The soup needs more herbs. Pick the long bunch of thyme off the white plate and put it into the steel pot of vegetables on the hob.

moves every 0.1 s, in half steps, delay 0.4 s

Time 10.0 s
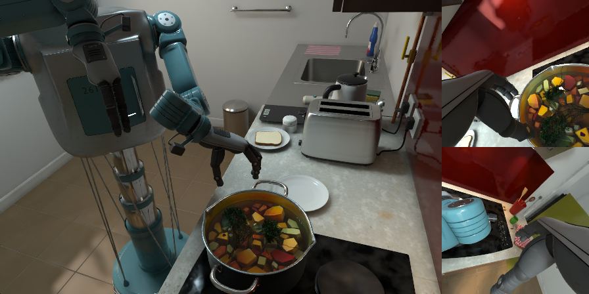C533 R445564381500600500540500408096t515488623i521606624m504606625e362524397 L503612386514599492402513488069t515496625i521412626m504412626e472597454

L501492516
hold
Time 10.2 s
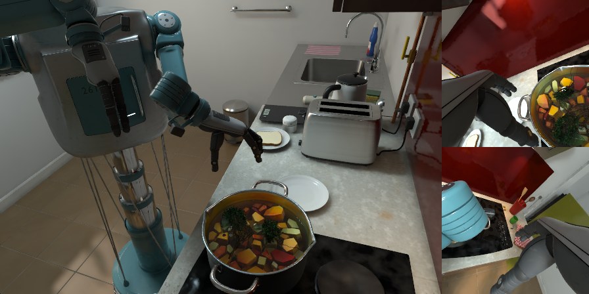C533 R445564381500600500540500408096t515488623i521606624m504606625e362524397 L503605392514599492402513487090t515506624i521401626m504401625e464600455

hold
L500500500
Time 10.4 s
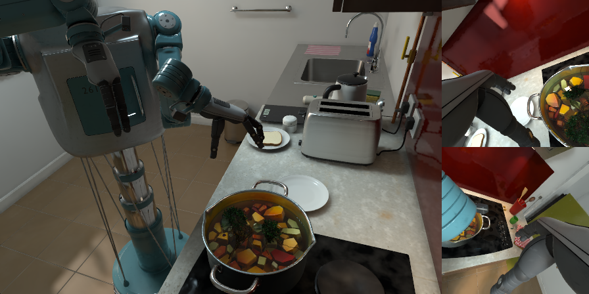C533 R445564381500600500540500408096t515488623i521606624m504606625e362524397 L504600400514599492402513487096t515512623i521396625m504394626e460602455

hold
hold
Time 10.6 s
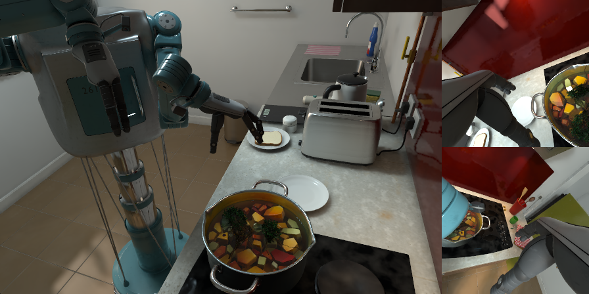C533 R445564381500600500540500408096t515488623i521606624m504606625e362524397 L504599402514599493402513487096t515512623i521396625m504394625e458602456

hold
hold
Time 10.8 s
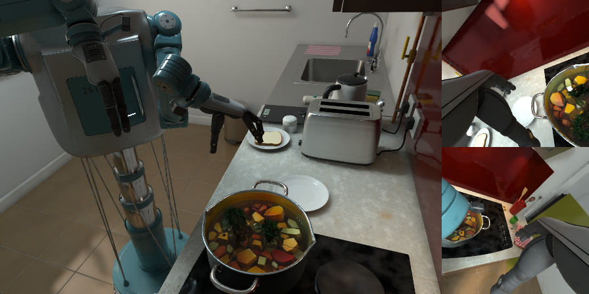C533 R445564381500600500540500408096t515488623i521606624m504606625e362524397 L504599402514599493402513487096t515513623i521396625m504394625e458602456

hold
hold
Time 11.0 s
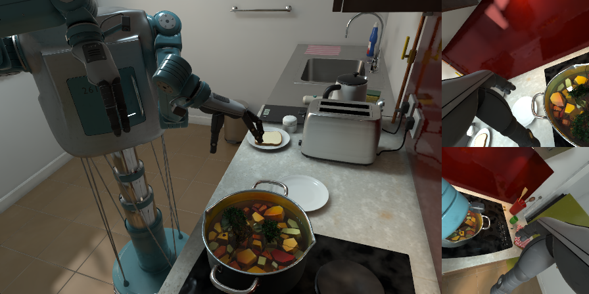C533 R445564381500600500540500408096t515488623i521606624m504606625e362524397 L504599403514599493402514487096t515513623i521396625m504394625e458602456

hold
hold
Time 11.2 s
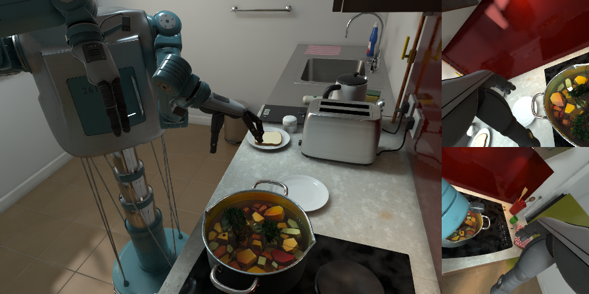C533 R445564381500600500540500408096t515488623i521606624m504606625e362524397 L504599403515599493402514487096t515513623i521396625m504394625e458602456

hold
hold
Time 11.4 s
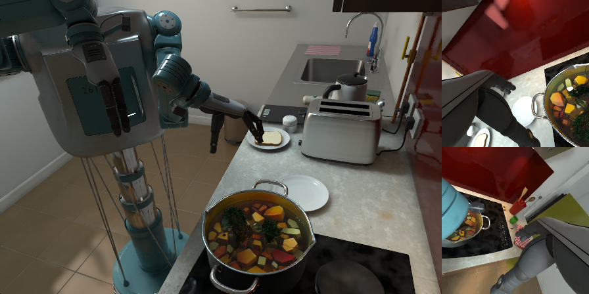C533 R445564381500600500540500408096t515488623i521606624m504606625e362524397 L504599402515599493402514487096t515513623i521396625m504394625e458602456

hold
hold
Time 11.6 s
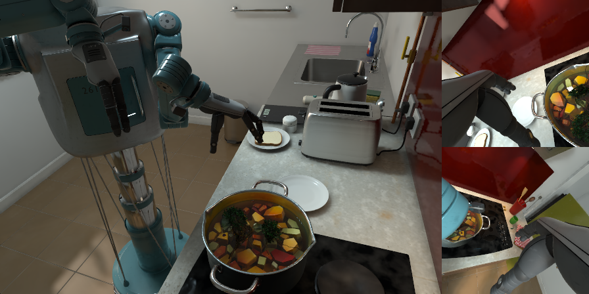C533 R445564381500600500540500408096t515488623i521606624m504606625e362524397 L504599402515599493402514487096t515513623i521396625m504394625e458602456

hold
hold
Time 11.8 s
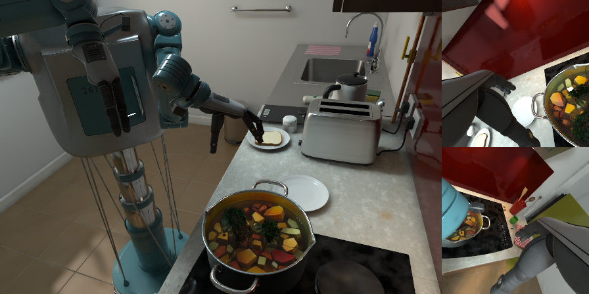C533 R445564381500600500540500408096t515488623i521606624m504606625e362524397 L504599402515599493402514487096t515513623i521396625m504394625e458602456

hold
hold
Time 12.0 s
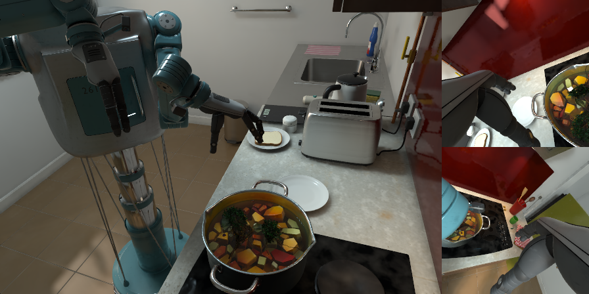C533 R445564381500600500540500408096t515488623i521606624m504606625e362524397 L504599402515599493402514487096t515513623i521396625m504394625e458602456

hold
hold
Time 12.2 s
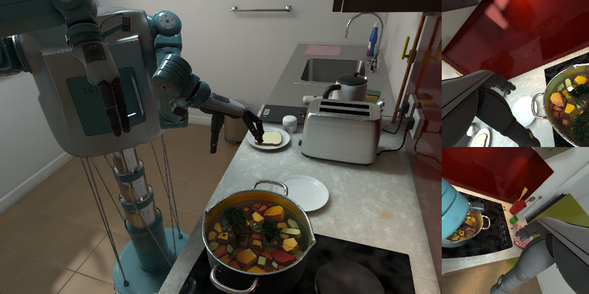C533 R445564381500600500540500408096t515488623i521606624m504606625e362524397 L504599402515599493402514487096t515513623i521396625m504394625e458602456

done
